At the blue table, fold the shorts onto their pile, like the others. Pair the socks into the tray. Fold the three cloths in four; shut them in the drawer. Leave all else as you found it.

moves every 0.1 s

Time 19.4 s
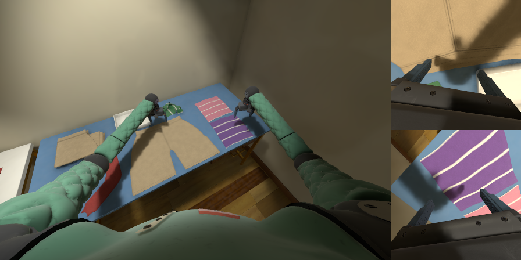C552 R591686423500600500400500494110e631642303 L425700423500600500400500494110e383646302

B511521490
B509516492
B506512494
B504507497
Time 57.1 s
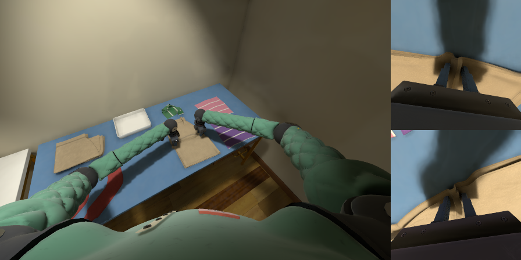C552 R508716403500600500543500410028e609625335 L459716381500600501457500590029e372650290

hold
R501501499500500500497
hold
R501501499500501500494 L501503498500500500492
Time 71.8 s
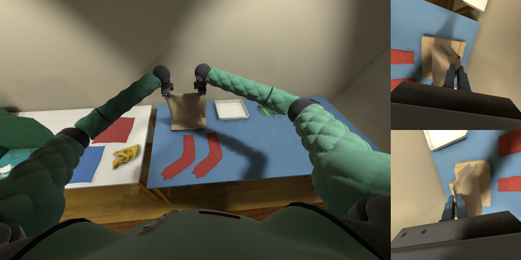C552 R507640435497592539507540408007e617598345 L454640431497592539493461592008e367616320

R498499536 L498499535
R498499536503499500500 L498500535503499500500
R498499536 L498499536
R497501534503500500500 L497500535503500500500
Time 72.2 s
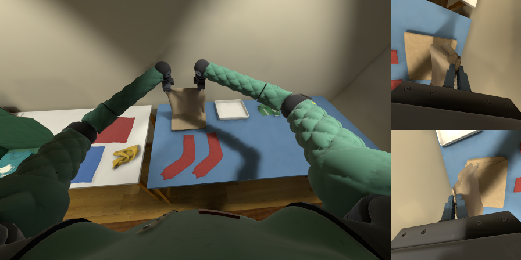C552 R506641451497591542508542410007e610596349 L453641446497591542492458590008e374614325

R497501535503500500500 L497501535503500500500
R497502534 L496501534503499501500
R497501535503500500500 L497500535503499501500
R497502535503500500500 L497502535503500500500
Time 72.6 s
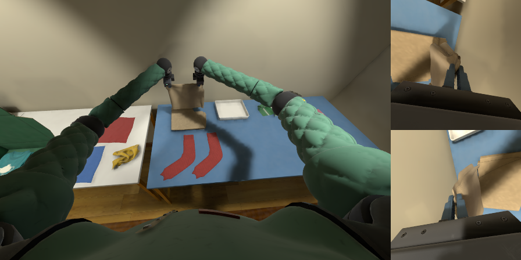C552 R505643467497589545507545411007e600595353 L451643462496589545492455589008e382611331

R497502535503500500500 L498502535503500500500
R498502535503500500500e463494512 L497502535503500500500
R497502535503500500500 L497501535503500500500
R497501535503500500500 L497501536503500500500
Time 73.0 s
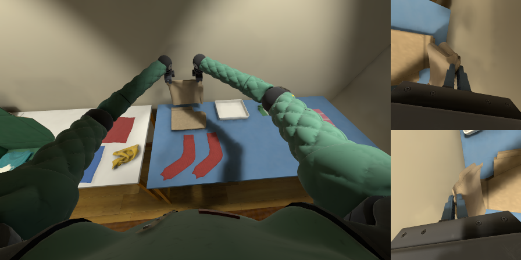C552 R504645482496588547507547412007e589593357 L450645478496588547493453588008e391607338

R497503533503500500500 L497503533503499500500
R498510528 L498510528
R498518519502500500500 L498518520502500501500
R500524502503500500500 L499524503503500501500
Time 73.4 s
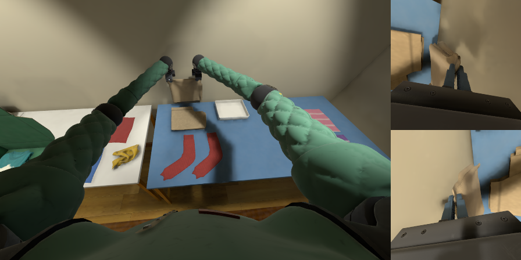C552 R503652493496587549507549413007e576592359 L449652489496587549493451587008e402604342

R501527487 L501526487
R503523475503500500500 L502523475503500500500e496518490
R503517469504499500500 L503517469504500500500e489519487
R504517468504499500500e515517490 L503517467504500500500e489520485
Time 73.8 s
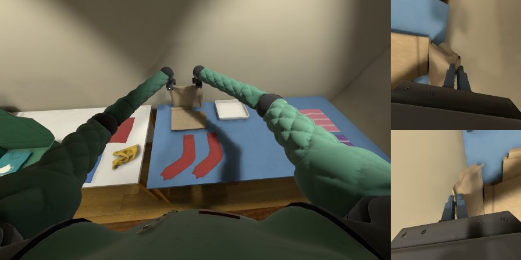C552 R504662483496584553508554416007e585600355 L450662478495585553493447584008e395612336

R502518470504500501500e511516491 L503517470504500500500
R503519471504500501500 L503519471504500500500
R502521471504500500500 L503521471504500500500
R503521471504500500500 L503521471505500500500
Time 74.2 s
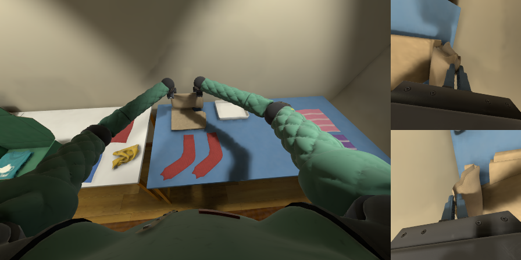C552 R504671471495581558507559419007e595607350 L451671467495581558493442581008e386621327

R503521470504500500500 L502520471505500500500
R503519470504500500500 L503520470504500500500
R502519470505500500500 L502520470504500501500
R503520470505500501500 L503520470504500501500
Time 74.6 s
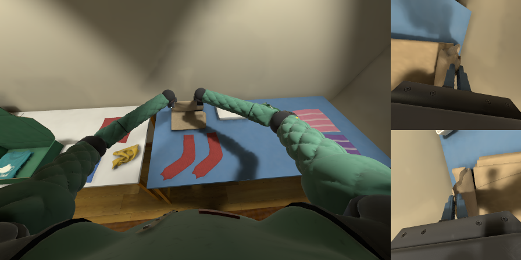C552 R505680459495577564507564423007e603615343 L452680454495577563494437577008e380630318

R503520471504500501500 L503519472504499500500
R503515478503500500500 L502515478504499500500
R501510484502499500500 L501510484503500500500
R501505491 L501505490
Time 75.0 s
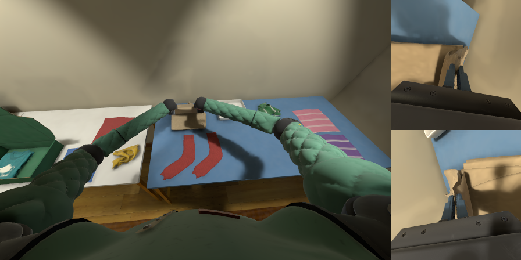C552 R506686451494575566507567426007e608621338 L453687446494574567493433574008e377636311

R501501496501500500500
L500499499
hold
hold
R500498499
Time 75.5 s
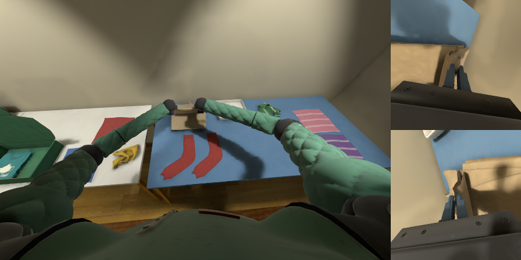C552 R506687450494574567506567426007e608621337 L453687446494574567493433574008e376636310

L499497498
hold
hold
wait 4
R501502493501500500500e495501501 L500502493502500500500
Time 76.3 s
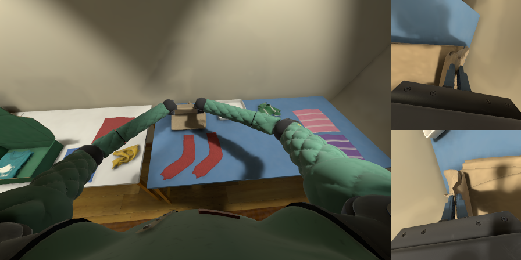C552 R506687450494574567506567426007e608621337 L452687446494574566493433574008e376636310

R502507487502500500500 L501507486
R502512480504500500500 L502512479503500501500
R502516474504500500500 L502515475505500501500
R502518472504500500500 L503518472505500500500
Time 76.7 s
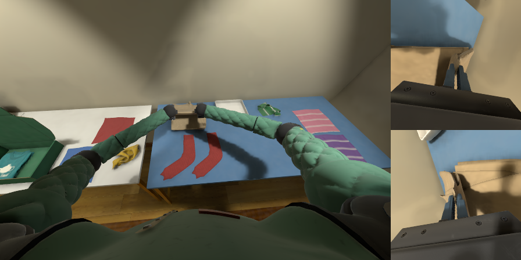C552 R507693443494572570506570429007e611625332 L453692438494571570494430571008e374640303

R503517473505501500500 L503517472505500500500
R503518472505500501500 L502518472504500501500
R503518472504500501500 L502518472504500501500
R502518471504500500500e503513487 L503517472504500500500e498511484
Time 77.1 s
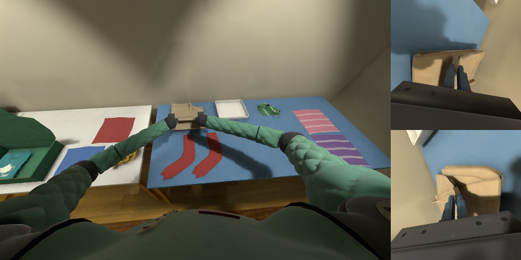C552 R508701431494567574505574433007e615632325 L454701427493567574494426567008e372646294

R502517472503500500500 L502517473503500500500
R502513477502500500500 L502514477502500500500
R502509484502500500500 L501508484502500500500
R501504491 L500504490
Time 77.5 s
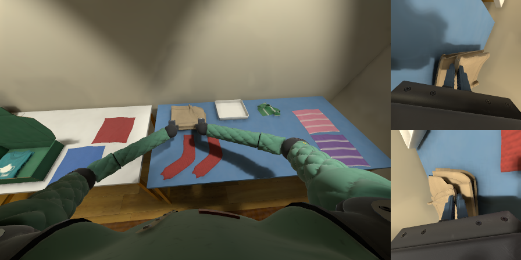C552 R509706423494564576505577436007e618636320 L455706418494564576494423564008e370650288

L500503495
hold
R500502499
hold
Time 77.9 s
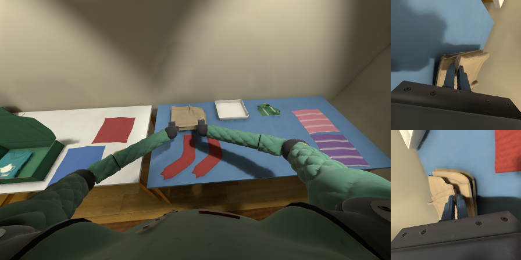C552 R509707422493563577505578437007e618637320 L455707417494563577494423563008e369650288

hold
hold
R501499496 L500500496
R501497492498500500521 L501498492499500500520
R501493489 L501494489
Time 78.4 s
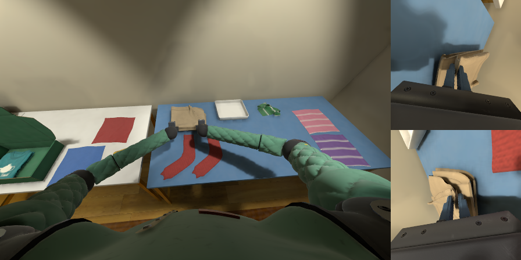C552 R509705421493563577505577437023e619637319 L455706415493563577495423563008e369650286

R501490487 L501490487
R502494484 L501490485
R502493483 L502494482499500500500
R502495481 L502495481
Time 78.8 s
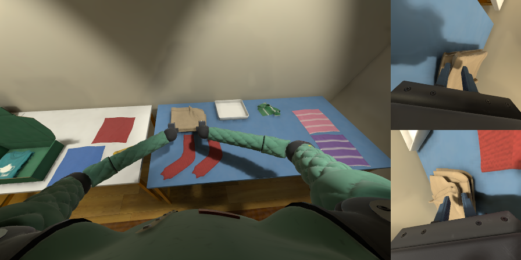C552 R510703414493564576505577436028e622636317 L456703409494564576494423564028e366650283

R501495481 L502495481
R501494482499500499500 L501494482499500500500
R501491483497500499504 L501491484497500500504
R501488486495500500500e504492505 L501488486495500499500
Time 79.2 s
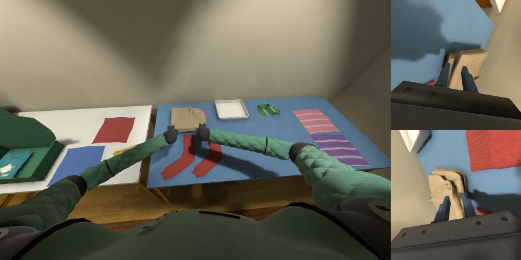C552 R510701407494566575506575434028e625637315 L456701402494566575494425566028e363650280

R501486487494500500506 L501485487494500499506
R501485488493500499500 L501485488493500500500
R501485487493500499500 L502484488493500500503
R501484488493500499500 L502485488493500499500
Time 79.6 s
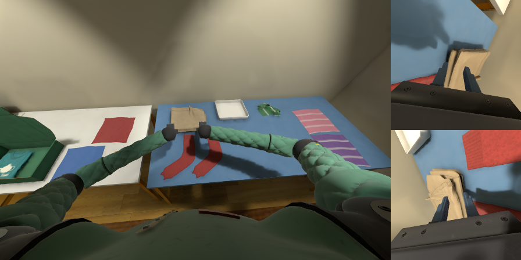C552 R510695402494573568506568427034e628632316 L456695397494573568494432573037e361647281

R502484488493500499505 L501485487493500499500
R501483488493500500500 L501484487493500500500e497491510
R501485488493500500500 L501485488493500500503
R500488490494500499500 L501487490494500499500
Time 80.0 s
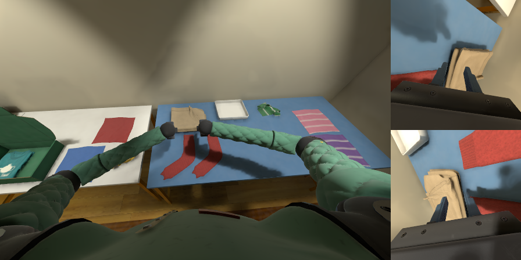C552 R511689397495580560507560421039e630629318 L457689392495580560493439579040e358644284

R500491492496500499500 L501491493496500499500
R500495495 L500495496498500500500
R501498498 L500497498
hold
hold
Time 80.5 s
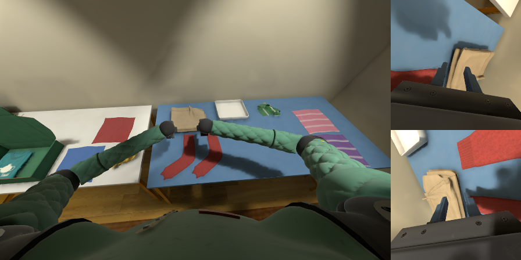C552 R511687395495582557507557418039e631628319 L457687390495582557493443582040e358643284

hold
hold
L501499499
R499499499 L501500500
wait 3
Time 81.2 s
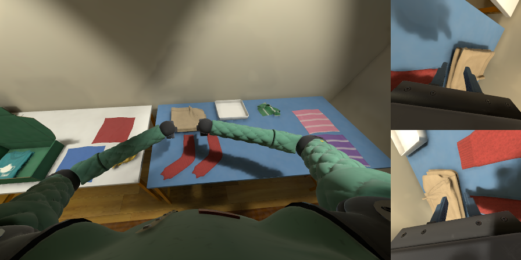C552 R511687395495582557507557418039e630628319 L457687391495582557493443582040e358643284

R498498504499504502500 L501498494499498499500
R496498510498507504497 L503498489497496498500
R492497516497511506500 L505498484495494497500
R490496521496514507500 L505497481493492496497
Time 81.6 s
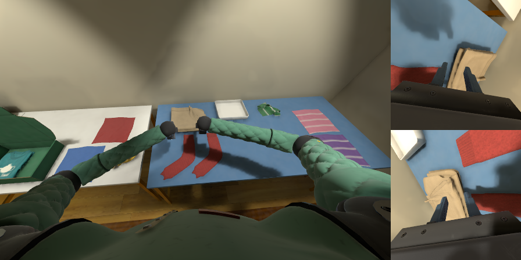C552 R509687400497583555496555417036e627630320 L458687387495584553487446583040e359645283

R490496524496515508497e475507512 L505497478493492496500
R490496524496515508494 L506498477493492496500
R490495523496515508500 L507498478493491496500
R490496522496515508500 L507497479493491496500
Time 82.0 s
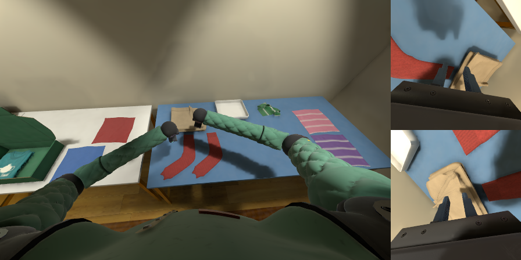C552 R505686410498587550471548417030e617633324 L461686378494590544473457586037e362648281

R490496523496515508500 L508497478492491496500
R490496523496515508495 L507497478492492496500
R490496524496516508500 L507497478493492496497
R489496522496515507500 L507498478493492496500
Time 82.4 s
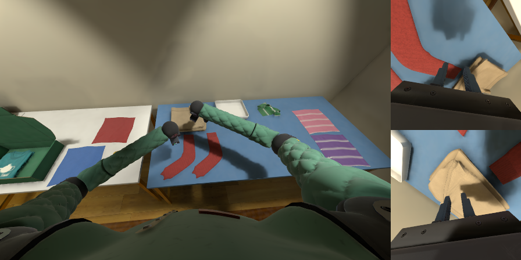C552 R501685419499589545450539422025e607636327 L463686370495594534462467586037e365652278

R489496523496515507500 L508498477493491496500
R490496524496515508496 L509498477493491497500
R491498525496516508500 L512499475492491497500
R492500525496516507500e468499512 L515500475492492496500
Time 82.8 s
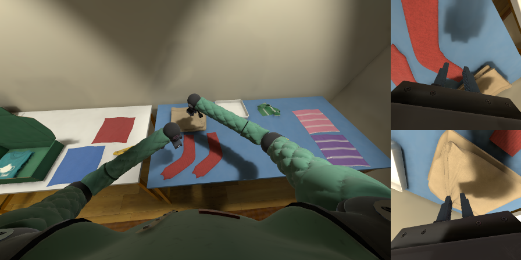C552 R496684430498592539430527434021e595638330 L467685360496597523449478583034e369656275

R492502526496516506500e467497513 L519503472493492497500
R493503526497516506500 L521506472494493498500
R493504527497516506500 L524507473494494499500
R494505528497516506497 L524508474495495499500
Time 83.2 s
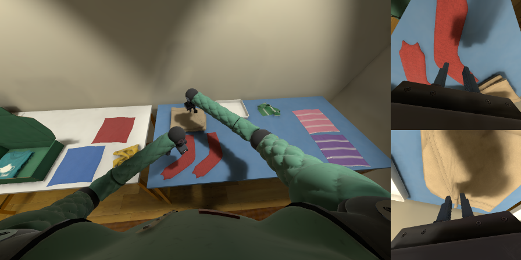C552 R493686442498594534414516452021e583637335 L475688349499599513439489578034e377663271

R494506528497516505497 L525508475495495499500
R494507529497517505500 L525509474495495499500
R494506529497517505500 L525508475496496499500
R494506528497516505500 L524508475496496499500
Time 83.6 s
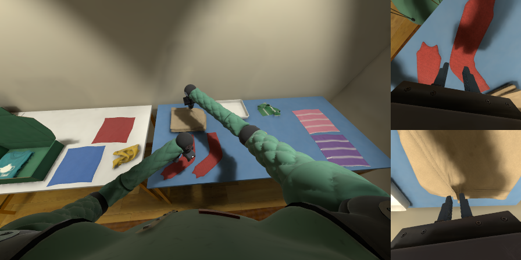C552 R490690455498596529404506474018e568634340 L485692338500600505433496574034e386669266

R495505522497513504500 L520506479496496500500
R498503514498509503500 L514504486497497500500
R499500507500505501500 L508502492
hold
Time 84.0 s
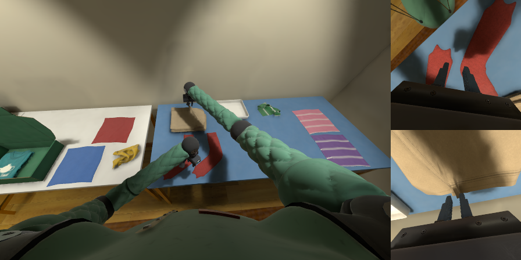C552 R488692464498597525400500492018e558630343 L493695331500600500429500571034e392672263

R500497499
hold
R500499499500500500496
R498502500498500500500
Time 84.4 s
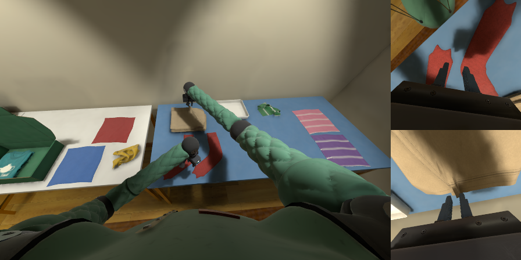C552 R487692464499597526400501492014e557630343 L493694331500600500429500571034e391672264

R494506500495500500495
R489511500492500500500
R486515500491500499500
R489516499492500499500
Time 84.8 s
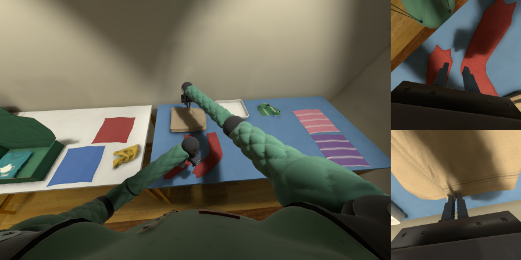C552 R484697465499598517400500492008e546624346 L493694331500600500429500571034e391672264

R493518497493500500500
R499515497496500500500 L501499498
R501510496499500500503
R503503496500500500497
